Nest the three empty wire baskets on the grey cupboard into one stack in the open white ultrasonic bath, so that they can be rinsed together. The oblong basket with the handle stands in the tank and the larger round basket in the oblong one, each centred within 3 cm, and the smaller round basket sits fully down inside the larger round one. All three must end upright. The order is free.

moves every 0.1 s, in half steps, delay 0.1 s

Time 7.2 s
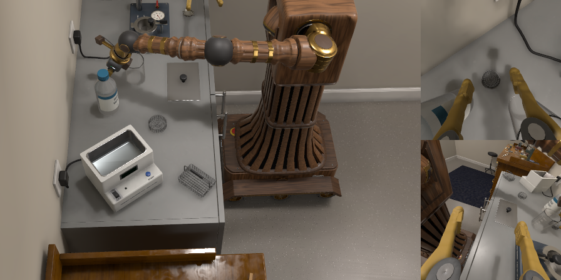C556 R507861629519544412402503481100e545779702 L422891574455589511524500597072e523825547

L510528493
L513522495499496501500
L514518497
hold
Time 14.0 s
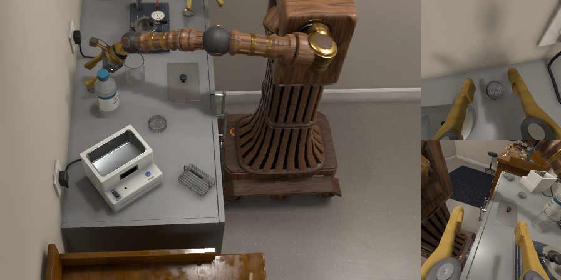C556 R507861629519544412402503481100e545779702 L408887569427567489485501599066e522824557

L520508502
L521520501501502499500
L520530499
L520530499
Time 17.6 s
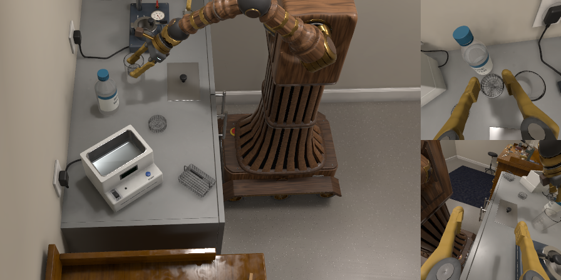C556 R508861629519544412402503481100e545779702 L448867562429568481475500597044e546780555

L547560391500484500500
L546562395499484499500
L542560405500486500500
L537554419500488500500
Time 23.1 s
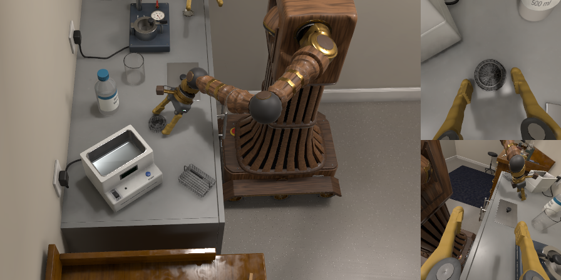C556 R507861629519544412402503481100e545779702 L472900531445580476460500592076e556826495

hold
hold
L504498498500500500479
hold
hold
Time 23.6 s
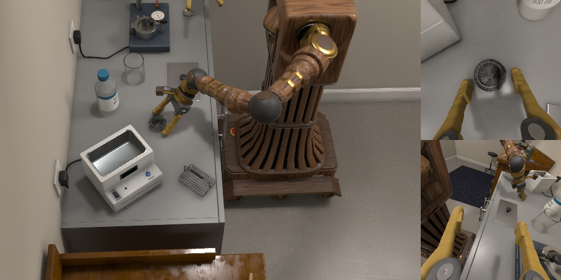C556 R507861629519544412402503481100e545779702 L472900530445580477460500592072e556826495

hold
L504498501
hold
L504490501
L504476498
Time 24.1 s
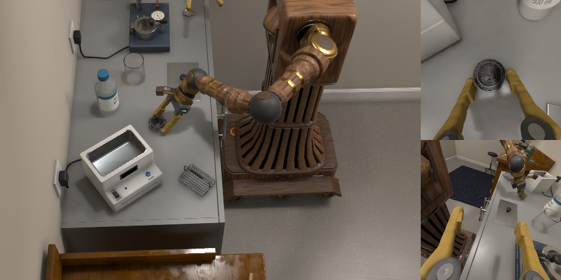C556 R507861629519544412402503481100e545779702 L472900531445580477460500592058e556826495

L514460491500496500500
L527448476501490499500
L549450456503484494500
L570464437504476493500e544504473
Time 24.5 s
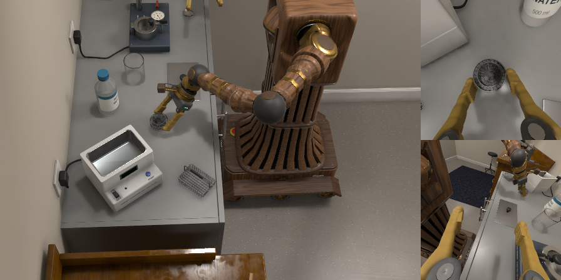C556 R507861629519544412402503481100e545779702 L474894528446580475457499590058e559824494

L585478423505472491500e554518468
L592486416505470491500
L593488415505468491500
L593488415507468490500
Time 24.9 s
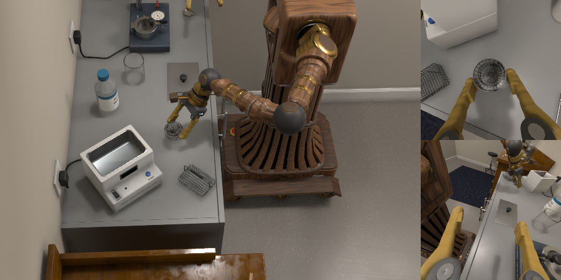C556 R507861629519544412402503481100e545779702 L488889515454584470444498583058e573826486

L593488415507468490500
L593488415507468490500
L588490421504470490500
L580490429503474491500
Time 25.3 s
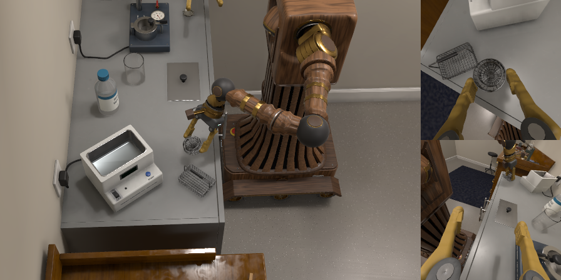C556 R507861629519544412402503481100e545779702 L503887501464587467429498570058e590833481

L565492443504480493500
L548494457503484494500
L532496472501490496500
hold
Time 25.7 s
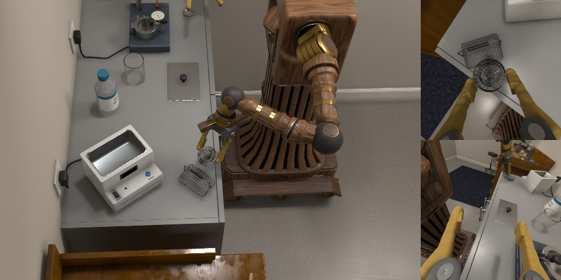C556 R507861629519544412402503481100e545779702 L513886492471589465422499562058e601841480

hold
L506498500
hold
hold
L498506490504500498500
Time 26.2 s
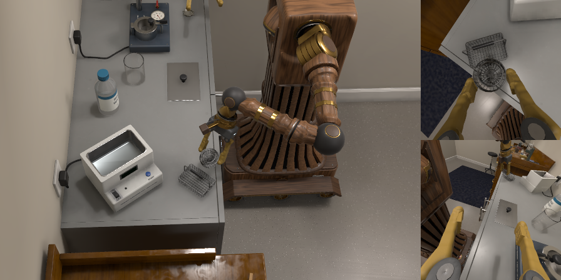C556 R507861629519544412402503481100e545779702 L515886490473589464420500560058e602842480

L491516481508500494500
L485524472512500492500
L480526468512500492500
L480522468
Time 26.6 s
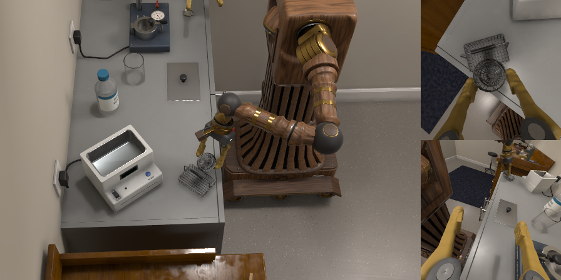C556 R507861629519544412402503481100e545779702 L512889487476592469420500560058e601841480

L480518468501500499500
L482514469494500503500
L482508472492500506500
L486506476492500506500
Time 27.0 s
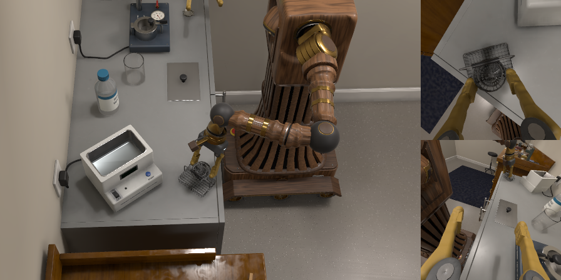C556 R507861629519544412402503481100e545779702 L508893481477592469420500560058e598839480

L489504479495500506500
L491504483496500504500
L494502486496502504500
L497502492493500504500
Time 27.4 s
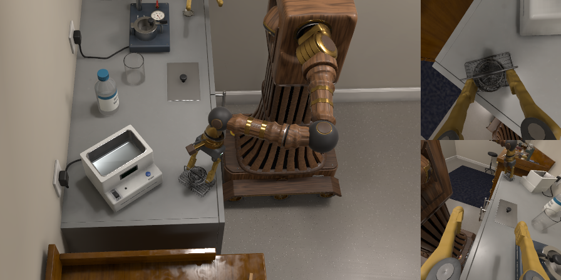C556 R507861629519544412402503481100e545779702 L506894478474591466420500560058e597839480

L501502496492500506500
L503506500488500510500
L504512501485500513500
L506518500483500512500
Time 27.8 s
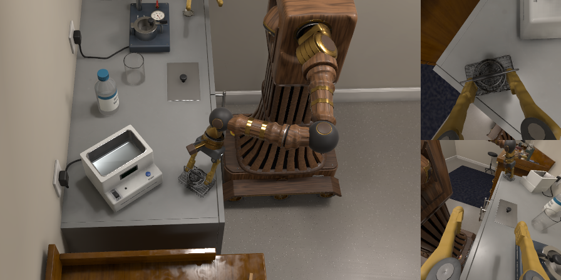C556 R507861629519544412402503481100e545779702 L504895477471588462420500560058e597839480

L506518500485500510500
L506514500489500509500
L506510503
L504506501497500503500
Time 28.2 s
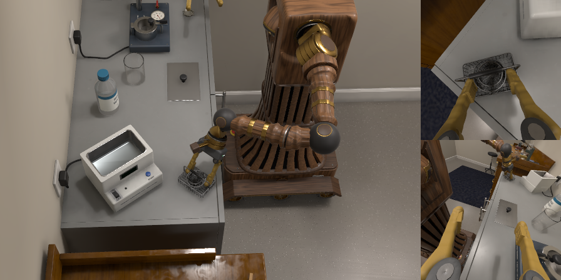C556 R507861629519544412402503481100e545779702 L505898477465582454420500560058e599841480

hold
hold
hold
L506496500
L506496500500500500510
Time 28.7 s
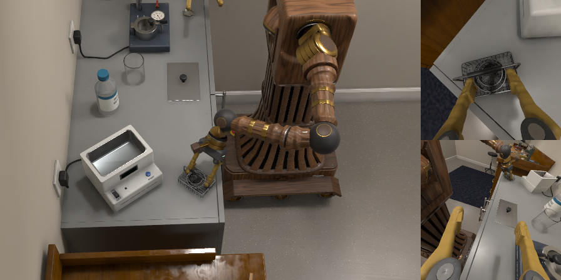C556 R507861629519544412402503481100e545779702 L505899477464581453420500560058e599841480

L506498500500500500505
hold
hold
L504496501
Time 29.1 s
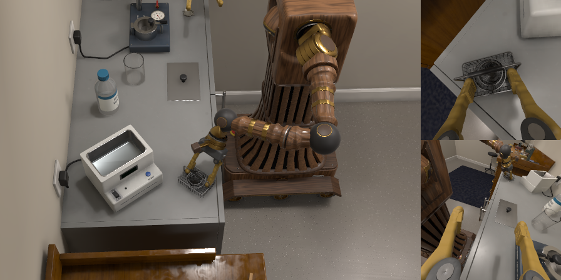C556 R507861629519544412402503481100e545779702 L505899477464581453420500560063e599841480

L504486501
L506474503
L512462508
L518456516500502500500
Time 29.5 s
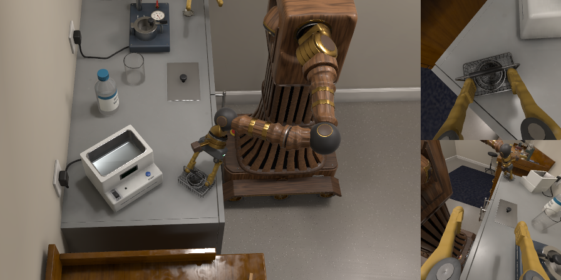C556 R507861629519544412402503481100e545779702 L505897477464581453420500560063e599841480

L519450518500510500500
L519452518500520500500
L513462509500530500500
L507472501500538500500
